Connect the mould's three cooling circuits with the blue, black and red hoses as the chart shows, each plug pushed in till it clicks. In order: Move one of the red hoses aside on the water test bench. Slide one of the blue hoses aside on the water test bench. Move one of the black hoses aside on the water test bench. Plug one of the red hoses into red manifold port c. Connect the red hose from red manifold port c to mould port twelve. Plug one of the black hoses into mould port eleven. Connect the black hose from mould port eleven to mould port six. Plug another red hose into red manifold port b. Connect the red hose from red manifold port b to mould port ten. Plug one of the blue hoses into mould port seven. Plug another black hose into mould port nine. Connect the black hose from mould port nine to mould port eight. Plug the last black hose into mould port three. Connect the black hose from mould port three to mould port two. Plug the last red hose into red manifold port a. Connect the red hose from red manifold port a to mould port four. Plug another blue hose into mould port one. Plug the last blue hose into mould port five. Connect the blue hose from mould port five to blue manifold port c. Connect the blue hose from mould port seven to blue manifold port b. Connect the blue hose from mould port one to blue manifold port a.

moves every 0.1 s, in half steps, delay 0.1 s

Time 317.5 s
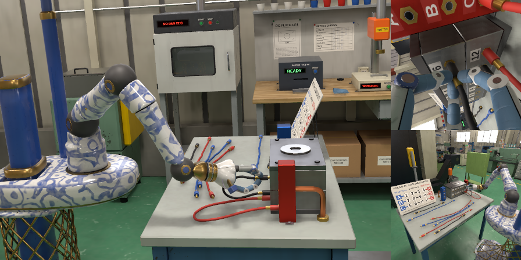C515 R540646632593526527463570561007t500486641i510506643m490502642e440562627

R523500498t500510494i477487483m523491483
R526500498
Rt500509495
R517500498i478486484
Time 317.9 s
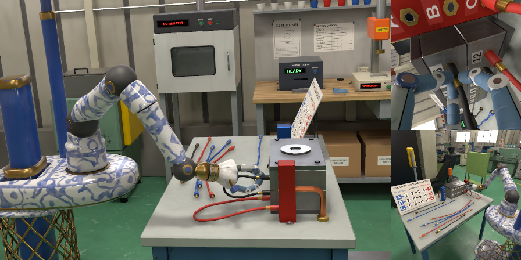C515 R541646632593526527463570561007t500488640i509507642m489501642e440563628

hold
hold
R508500500t500504498i489492493m513495493
R501500501t500499500i499500500m501500500
R500500500i500501500m500501500
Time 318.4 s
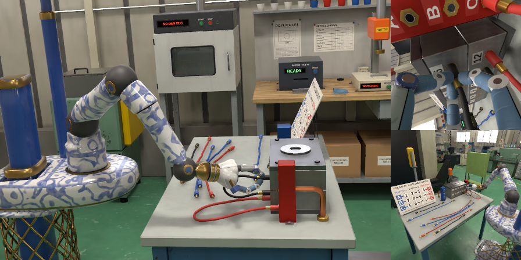C515 R541646632593525527463570561008t500487641i509507642m488500642e440562628

Rt500501500i499500500m500501500
hold
R500498500
R491486490t500501499m502500499
R480472481t500498499i501500499m500501500
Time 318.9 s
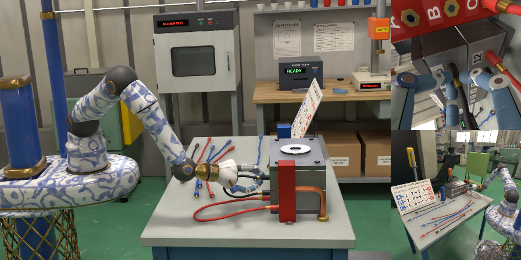C515 R541646632593525527463570561011t500487641i510509643m486501643e439561628

R462460491492496500500t500489502i510504500m491508501
R451458509482492501500t500484504i515507502m487512503
R461468517467488500500t500486505i515507503m487512503
R474478516453484499500t500491504i510505503m492508503
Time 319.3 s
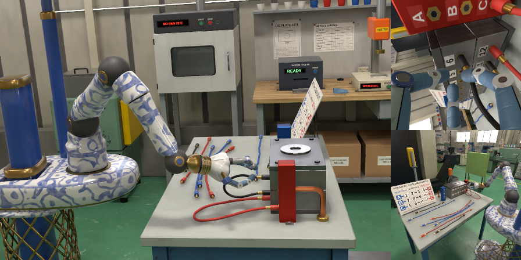C515 R533638631592528527461576552031t500476643i520512644m479509644e433551632

R482486516446482501500m495505502
R484488515445480502500t500497501
R484488512446480501500
R484488515448478502500i501500500
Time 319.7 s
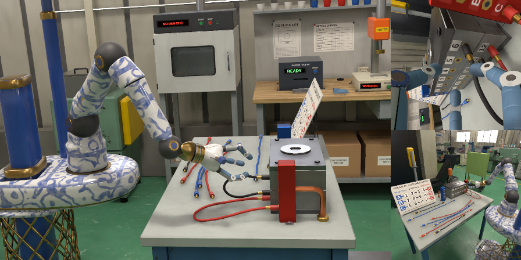C515 R528635634588539526457589512046t500469646i527516646m473515647e431543640

R485488514449478504500
R485488514450476502500
R485488514450472502500
R485488514450472502500
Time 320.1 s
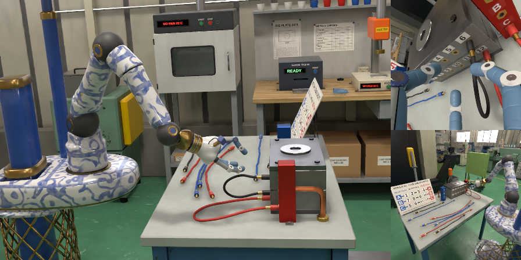C515 R525633637583550523458585470047t500468646i527516646m472516647e429537648

R484490515452472504500
R485490516452472504500
R488492516452470504500
R491496519453466505500
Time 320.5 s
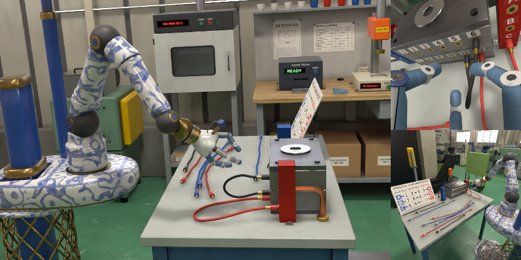C515 R521631640578560520467566432047t500468646i527516646m472516647e426532656

R492498521456466505500
R492498521457466507500
R491498522457464507500
R491498522457464504500
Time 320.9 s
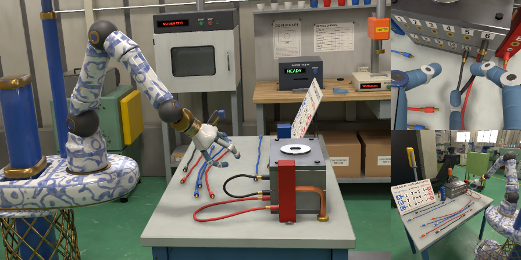C515 R519631645570569517486537408047t500468646i527516646m472516647e424529661

R492500521459464505500
R492498521460462507500
R492498521462460505500
R491500522462458505500
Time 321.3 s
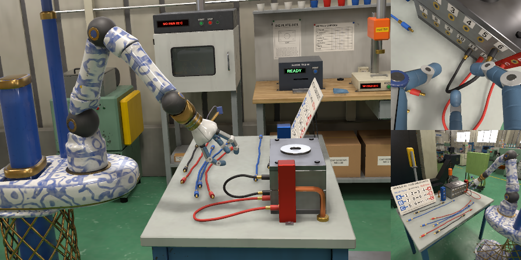C515 R517631649563577513514506401047t500468646i527516646m472516647e422527666

R491500522463458507500
R491500522464458506500
R492498521464456506500
R492498521466456507500
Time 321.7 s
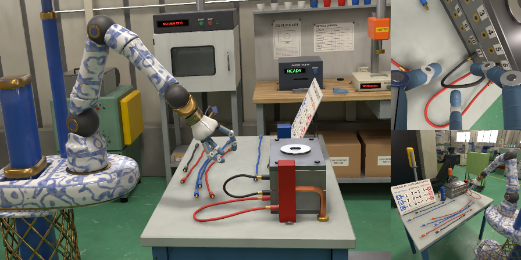C515 R515631654556582510545479413047t500468646i527516646m472516647e421526670

R492500521467456509500
R491500519468456510500
R491500522468454510500
R491500522470454509500
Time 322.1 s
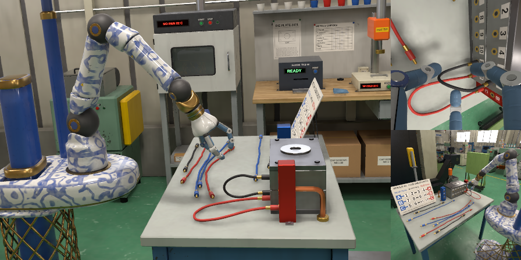C515 R513631659548587506572464441047t500468646i527516646m472516647e421526674

R492500521470454509500
R492502518470452509500
R495508515473452512500
R497514511474452513500
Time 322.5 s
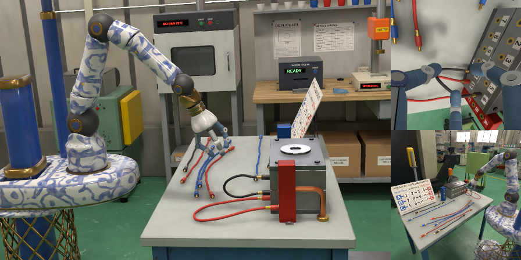C515 R511631663541591502589460480047t500468646i527516646m472516647e422526677

R498520507475450512500
R498522504475450512500
R498522504477450513500
R500522506477450513500
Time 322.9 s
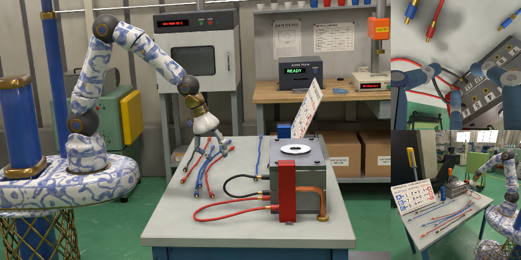C515 R510636664533594498592468522047t500468646i527516646m472516647e426527677

R498522504480450513500
R498522504481450515500
R498522504482450513500
R500522506484448515500
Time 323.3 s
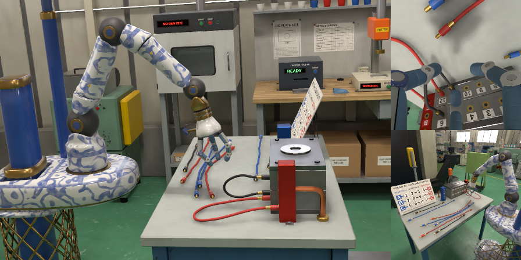C515 R510641665524597494579484560047t500468646i527516646m472516647e431530677

R500522506482448516500
R498522504484450515500
R500522506485448516500
R498522504487448518500
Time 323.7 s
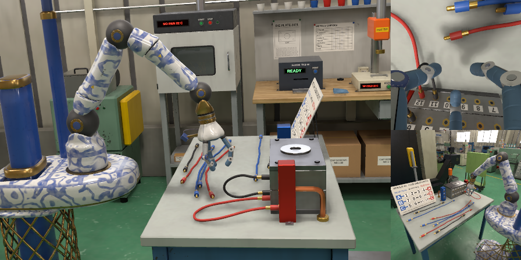C515 R509646667516598490550501587047t500468646i527516646m472516647e437533676

R500522503489448518500
R498522504491448519500
R498520504491450517500
R500518506492458515500
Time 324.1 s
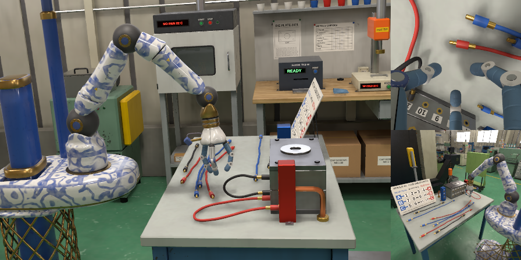C515 R509651667507599486511513598047t500468646i527516646m472516647e442537674

R500512503495474510500
hold
hold
hold
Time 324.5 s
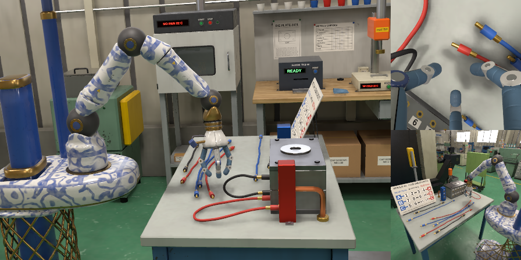C515 R509653668504599484494516599047t500468646i527516646m472516647e444538674

R498514504497490503500
R498530507497482506500
R498534507498486504500
R497528506
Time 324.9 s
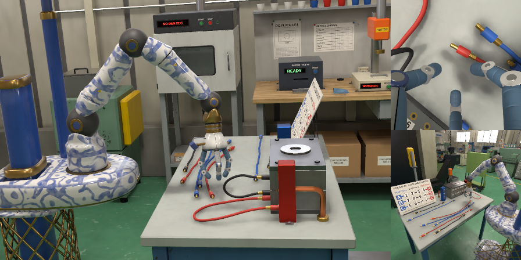C515 R508657669503598483486517597047t500468646i527516646m472516647e447541674

R497516503
hold
hold
hold
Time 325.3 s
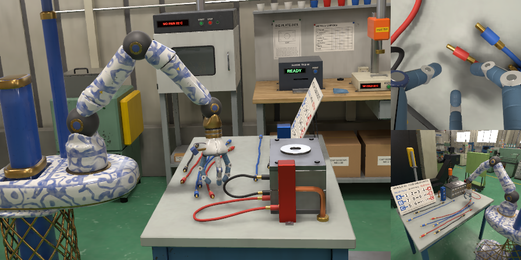C515 R508660669503598483485518597047t500468646i527516646m472516647e448541675

R486510499
R475520496499498501500
R472526496
R476530498501498501500
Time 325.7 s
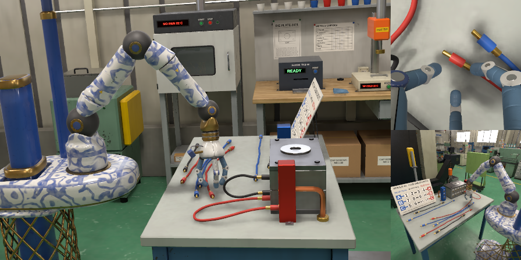C515 R504664669503598482484518597047t500468646i527516646m472516647e448541675

R486526499
R494518500500500500500
R500508500
hold
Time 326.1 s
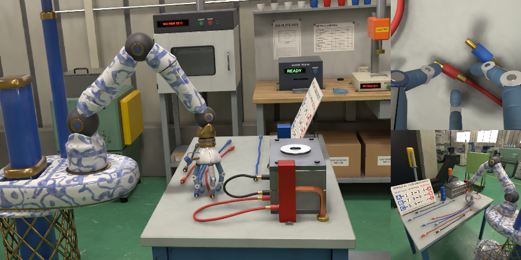C515 R502668669503598483484517597047t500468646i527516646m472516647e450543675

hold
hold
R500500500
R500506497
R500510497
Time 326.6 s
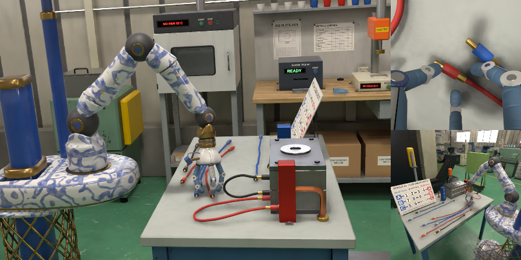C515 R502669668503598483484518597047t500468646i527516646m472516647e450543675

R501510499
R500508500
R500506500
hold
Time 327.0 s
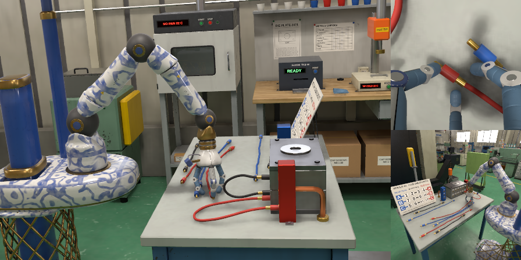C515 R502670668503598482484518597048t500467646i527516646m473515646e451544675

hold
hold
R500506500t500502501m499501501
hold
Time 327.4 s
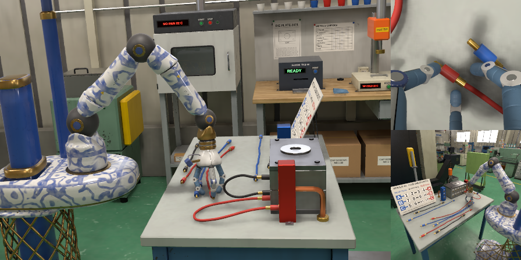C515 R502670668503598482484518597048t500467646i527516646m473515646e451544675

hold
Rm498501501
Rt500503500
Rt500503499
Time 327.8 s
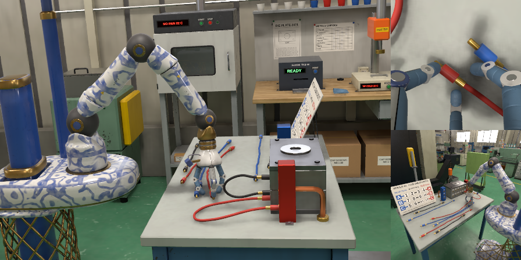C515 R503670668503598482484518597048t500467647i527516646m474516646e451544675

Rm497501501
Rt500503499
Rm497502501
Rt500502500
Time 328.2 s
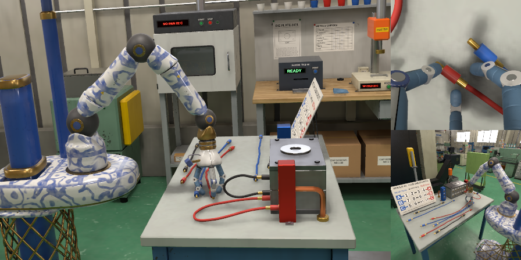C515 R503670668503598483483518597046t500469646i527516646m473515646e451544675

Rm496502501
Rt500501500
hold
Ri501501501m496503502
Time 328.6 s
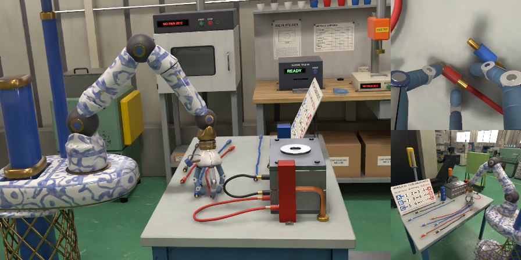C515 R502670668503598483484518597046t500470646i527516646m473515646e451544675

Rt500499500
Rt500501500i499499501m500501501
R499506501497500500500t500500501i494496500m506497500
R499506501494500500500t500500501i490494500m510495500
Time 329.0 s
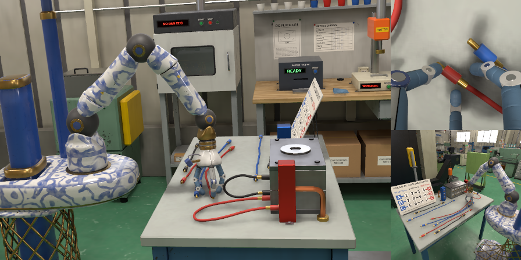C515 R502670668503598482483518597045t500469647i527515647m474515646e451544676

R499506501494500500500t500499500i489494500m510495500
R499506501494500500500t500500499i489495500m510495500
R499504501494500500500i490495500m510495500
R499504501493500501500t500504499i498500499m501500499
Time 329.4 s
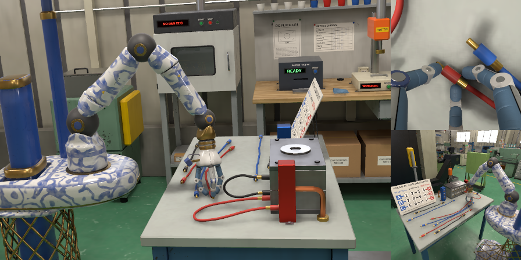C515 R502670669504597478484522596027t500468646i514508647m485508646e452544679

R500504500493500501500t500508498i496498497m503498497
R501504501493500498500t500512497i493497494m506497495
R500502503493500498500
R498500504493500498500t500509498
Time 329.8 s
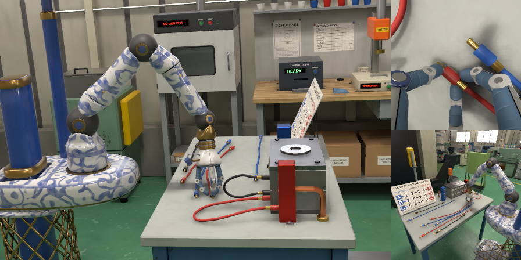C515 R502671669504596473484528595023t500472646i512508644m487508644e452544683

R500500503490500498500i494495497
R500498503485500498500m506496497
R498496504478500496500
R498496504472500496500
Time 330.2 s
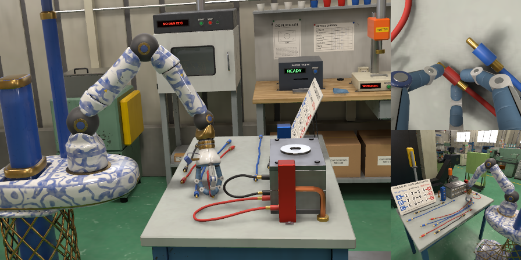C515 R502670669506592462484538591023t500472646i513508645m487509644e453545691

R500498506468500494500
R500498506465500494500
R500498506464500493500
R500498506464500493500
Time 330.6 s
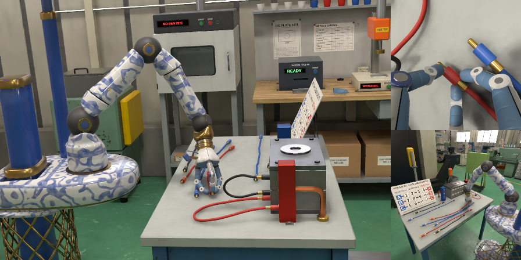C515 R502670670509580441486560579023t500472646i512508645m487508644e454550706

R500500506465500494500
R500500506465500494500t500508498i493495497m507496497
R500498506464500493500i493497497
R500498506464498493500m507498497
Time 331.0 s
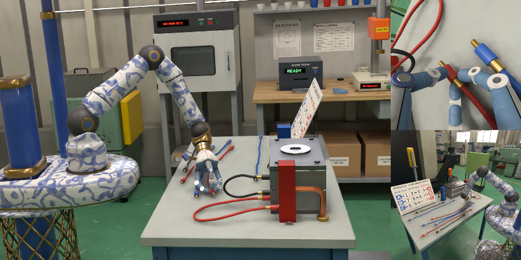C515 R502669670512561422490579561014t500480645i511505644m488506644e455559720

R500498506471498495500i493498497
R500498506476500495500m508498497
R500498503480500496500i493499497
R500498503487500498500
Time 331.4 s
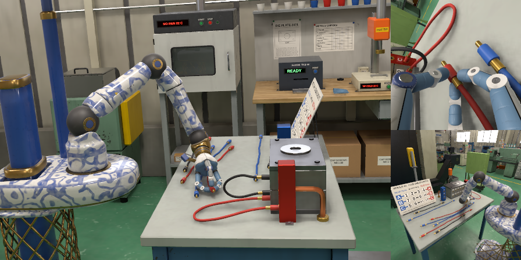C515 R502668671515545412492589544013t500481644i511505644m489505644e455568729

R499498501494500500500
R499500499497500500500t500500499i492499497m508499497
hold
Rt500501499i494498497m506498497
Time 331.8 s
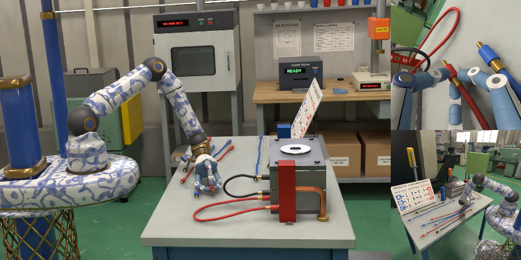C515 R502668671515542411493591542013t500481644i510505644m489505644e455569730

Rt500501500
Rt500503499i492496495m508496495
R500496500t500509496i484493490m516493490
R500494500t500512494i481491487m519491487
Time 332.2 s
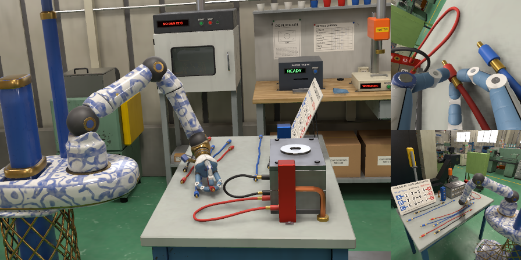C515 R502668671515542411493591542011t500482643i510504644m489504644e455569730

R500492500
R500490500
R499486499
R499484499
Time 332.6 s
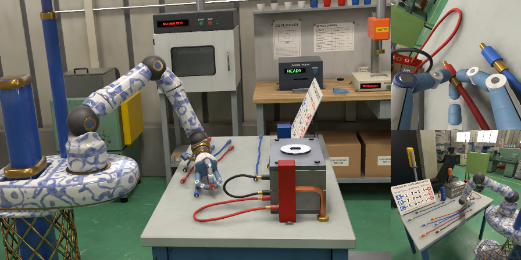C515 R502666671515542411493591542010t500483643i510504643m489504643e454567729

R500482497503496500500m519492488
R503480494507492502500
R503476492508488503500
R502470487511486503500
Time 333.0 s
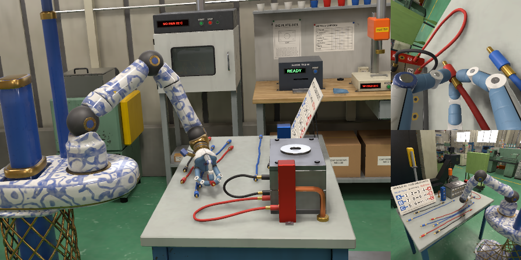C515 R503661670519546414489589545009t500483643i510504643m489504643e451561727

R502460485515482505500i481492487
R505452482518478505500
R505448479520474506500
R504444478519472509500
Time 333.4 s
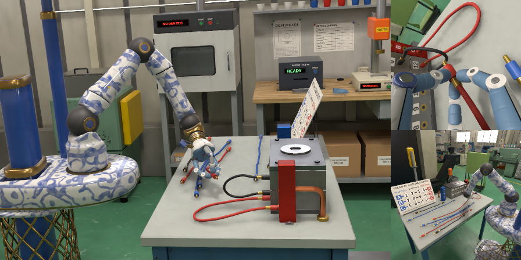C515 R504652666531558424478582553009t500483643i510504643m489504643e443546718

R504442478521472511500
R505442476521472511500i481493488m519493488
R507442475519472512500
R510446472518472513500
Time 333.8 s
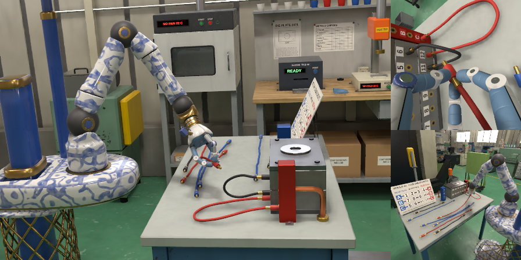C515 R505639662540571442459571558009t500484642i509504643m489504643e430531701

R513458464516468512500
R518470451512466510500t500509496
R522482439508466506500
R528492430504464502500
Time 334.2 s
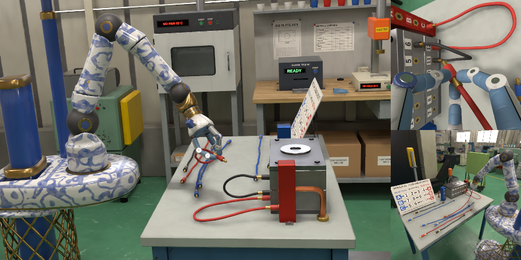C515 R510633652547579459441562551009t500484643i509504643m489504643e424526689

R530498423500462500500
R530500421499464496500m520493488
R527502426496470490500
R524502434494476484500m520493487
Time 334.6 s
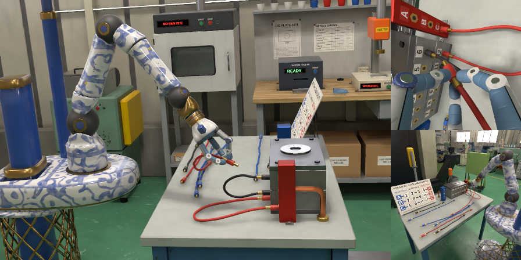C515 R516633635558576472432565534009t500484643i509504643m489505644e429528681

R525500439492478480500
R528500430491480476500
R528508430490480471500
R529520443489480470500
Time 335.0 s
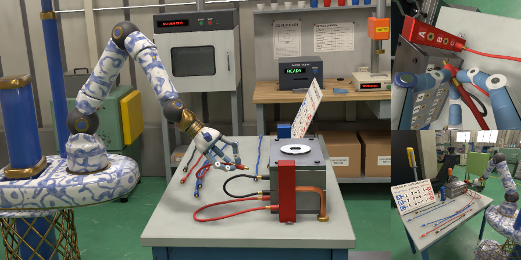C515 R523633622574563478440577519009t500484643i509504643m489505644e442536683

R533534459491480470500
R532550476494480473500
R529560487495484477500
R527560494496490484500
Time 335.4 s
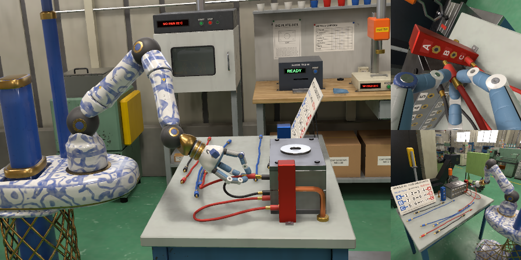C515 R530642615588546486454589507009t500484643i509504643m489505644e458551675

R526552498499496490500
R520540501
R511526500
R504512502m521493487
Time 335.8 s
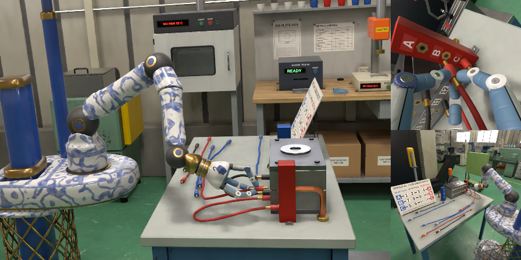C515 R535650615590542487458591506009t500484643i509504643m489505644e465561673

hold
Ri481493488
R500500500
R503502500500498503500
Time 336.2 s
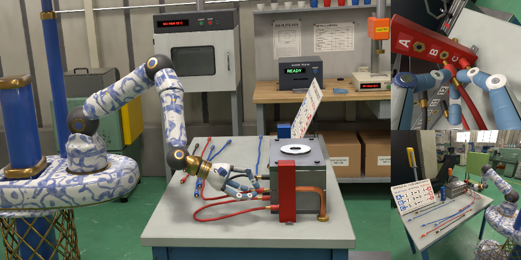C515 R535651615590542487458591506009t500484643i509505643m489505644e465561673

R509502498500496506500
R514502495501496507500
R519502497502496509500
R519502497501496510500
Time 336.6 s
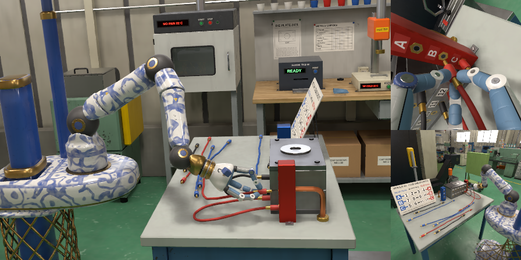C515 R538651614588547490454588505009t500484643i509505643m489505644e465561672

R516502496500498508500
R511502498500500506500
R510500499
R510498499
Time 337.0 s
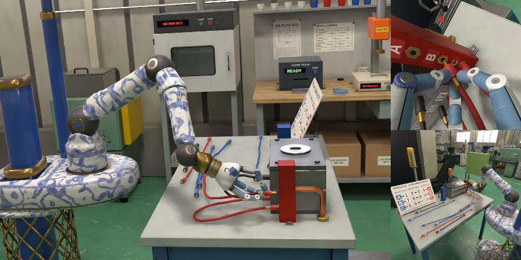C515 R540652614586551491450586505009t500484643i509505643m489505644e465562672

R511498498
R511500498
R510500499i480493488
R510500499
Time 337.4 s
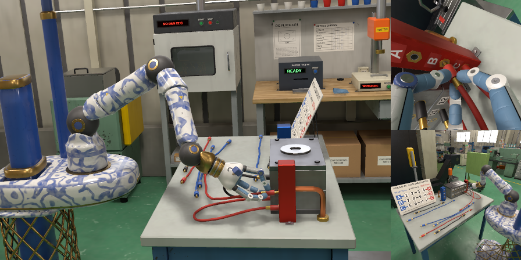C515 R542652613586551491450586505009t500484642i509505643m489506644e466562672

hold
Ri480492487m521492486
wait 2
R510500499t500509495i478491485m523491484
R516500499t500510495i477490484m524490483
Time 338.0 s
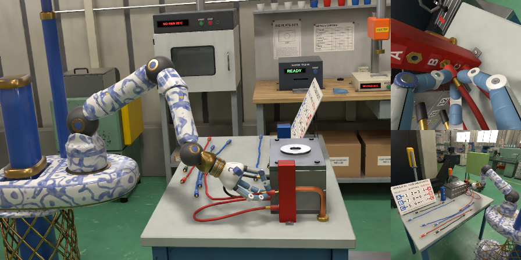C515 R543652613586551491450586505009t500485642i509506644m490506644e466563672

R518500499
R516500499
R520502498500498500500
R523502498i478490485
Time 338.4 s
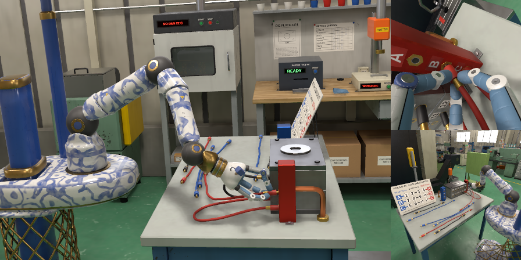C515 R544652613586551491449586505009t500486642i508506643m489507644e466563671

R527502497t500510495i480487484m522487484
R530502497
R528502498i480486485
hold
